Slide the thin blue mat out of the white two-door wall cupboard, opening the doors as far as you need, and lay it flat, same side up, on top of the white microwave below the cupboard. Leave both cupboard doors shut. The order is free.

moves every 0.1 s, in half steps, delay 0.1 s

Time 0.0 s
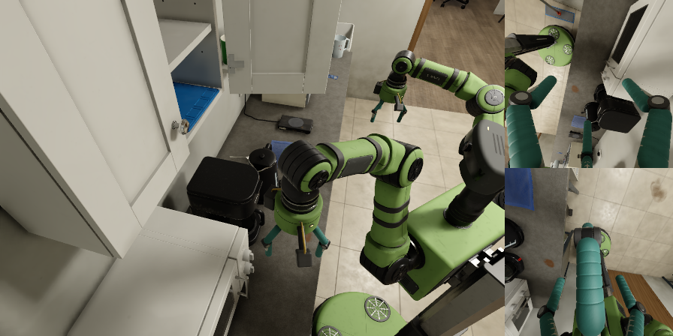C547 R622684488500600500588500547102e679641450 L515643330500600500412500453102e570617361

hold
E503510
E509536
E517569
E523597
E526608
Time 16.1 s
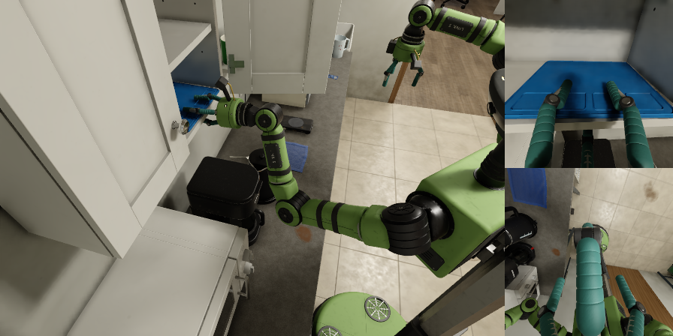C547 R622645488500600500588500547102e679602450 L452630431407511534525451584060e524683381

hold
hold
L500502500
L500506500
L500510500
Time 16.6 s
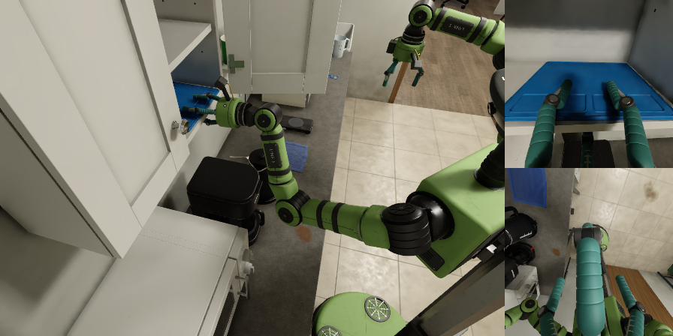C547 R622645488500600500588500547102e679602450 L452629431407511534525451583060e524684381

L500512500
L500512500
L500512500
L500516500
L500500500
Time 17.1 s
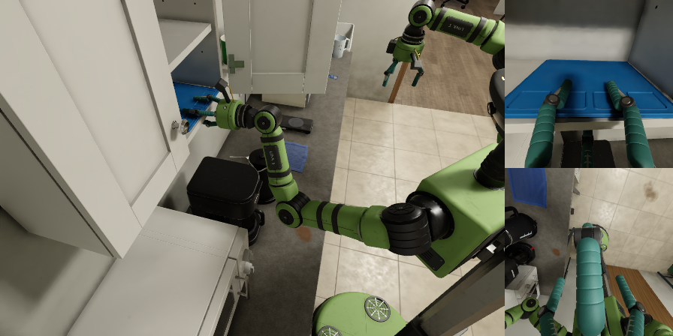C547 R622645488500600500588500547102e679602450 L452631431407510534525450583061e525685380

hold
hold
hold
L500500500500500500500
hold
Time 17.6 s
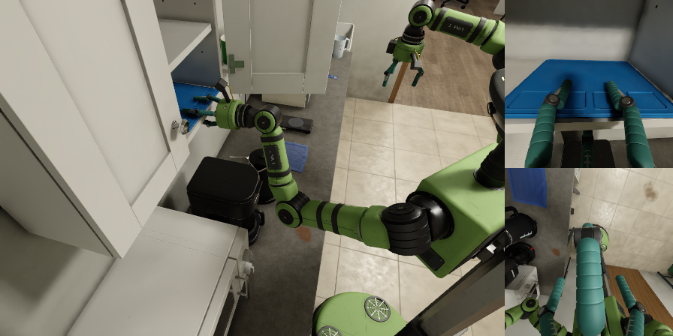C547 R622645488500600500588500547102e679603450 L452631431407511534525451583060e524684380

L500504500
L500512500
L500518500
L500520500
L513520494
L534520482
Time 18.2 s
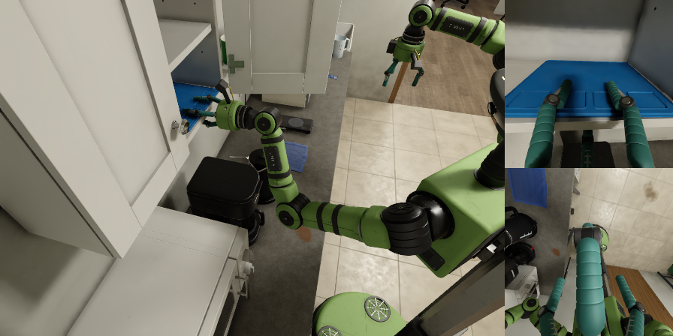C547 R622645488500600500588500547102e679602450 L452631431406508535526450583061e525686379

L558520469
L573520463
L569510466
L552492477499500498500
L534480488501502504500e506502507
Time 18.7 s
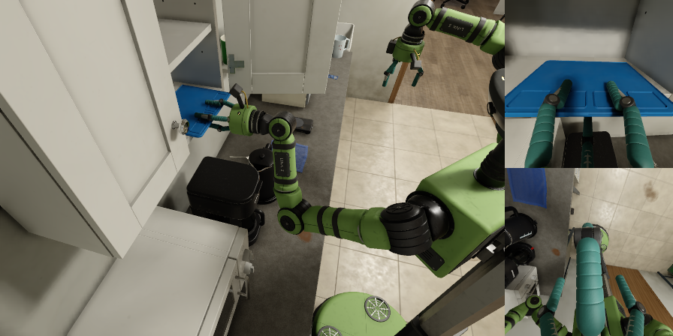C547 R622645488500600500588500547102e679603450 L463631424407508535526450583061e526690378

L527476494506504513500
L522478496507504517500
hold
hold
hold
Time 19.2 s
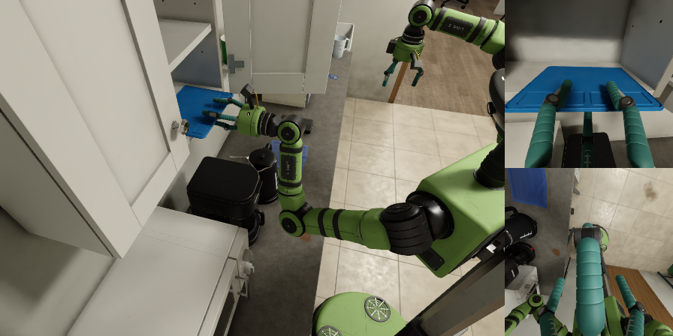C547 R622645488500600500588500547102e679602450 L467627424407500537532450581060e527692377

L500500500
hold
L501500502500500500460
L500500500500500500460
L500500500500500500460
L500500500500500500460
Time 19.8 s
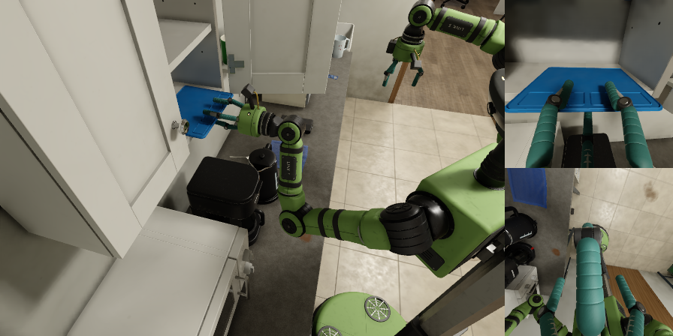C547 R622645488500600500588500547102e679602450 L467627424407500537532450581037e527692377

L500500500500500500476
hold
hold
hold
hold
hold
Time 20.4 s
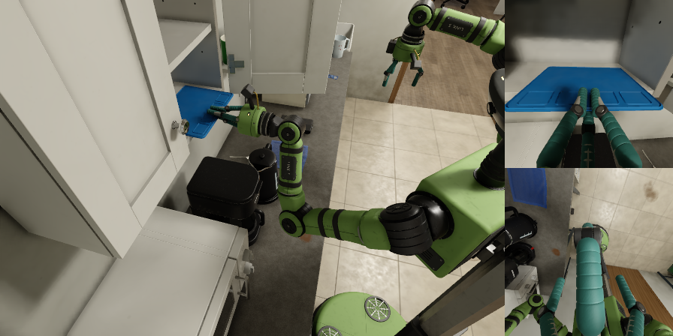C547 R622645488500600500588500547102e679602450 L467628424407501537531450581007e527692377

L500496500
hold
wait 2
L529492492501498504500
L558488485
L593484478504496505500
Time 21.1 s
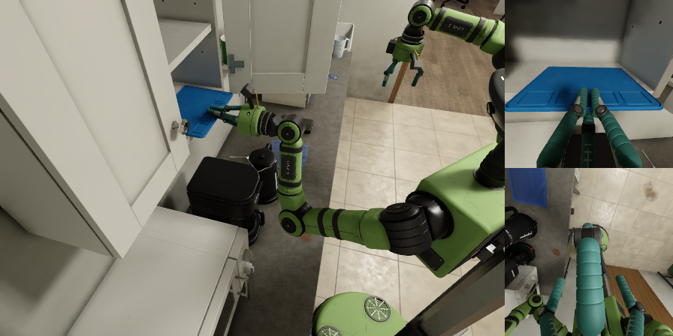C547 R622645488500600500588500547102e679602450 L469627423407500536531450581007e528692377

L617484471504494507500
L631488469505494509500
L632500468503492510500e536522523
L617532473502494508500
L591566478
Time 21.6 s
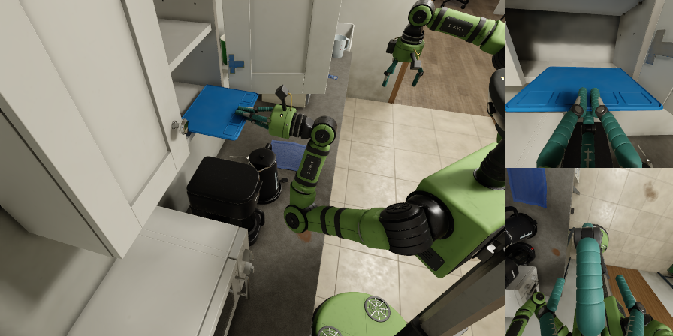C547 R622645488500600500588500547102e679603450 L492625418405496532530450581007e534695382

L543596482500498500500
L496614480499498498500
L457620473499498496500
L437618462
L429610449
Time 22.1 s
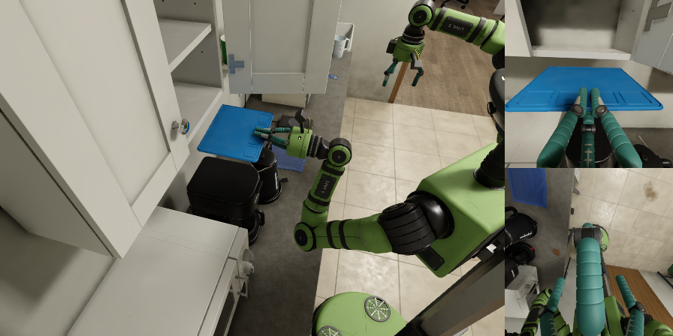C547 R622645488500600500588500547102e679603450 L496646414405496530528450582007e540711363

L432602438500498500500
L438596428
L445592418
L455590409501502502500e560510339
L463586400501504504500
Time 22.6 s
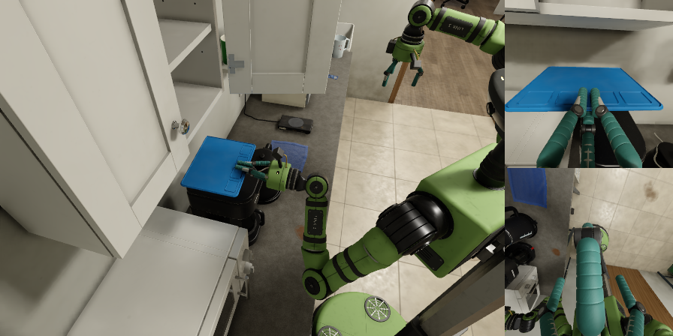C547 R622645488500600500588500547102e679603450 L483667400405497530527449582007e546717330

L476582393501506504500
L487578387499506504500
L500574384499508502500
L508570381498508501500
L516568381500508500500
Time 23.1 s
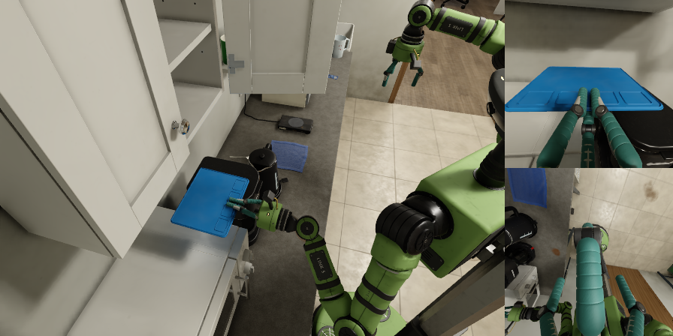C547 R622645488500600500588500547102e679602450 L478682380406496534532450580007e562714305

L522566379500508500500
L526566380498508499500
L527568382497508497500
L522568386497506497500
L515570392499506498500
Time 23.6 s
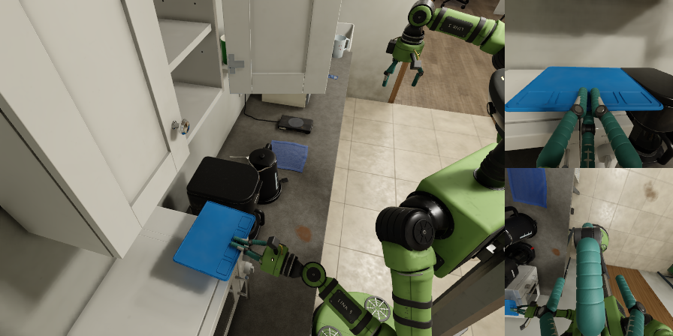C547 R622645488500600500588500547102e679602450 L482698354409498541537450578007e592702287

L505566407
L499558425
L497538453500500500500
hold
hold
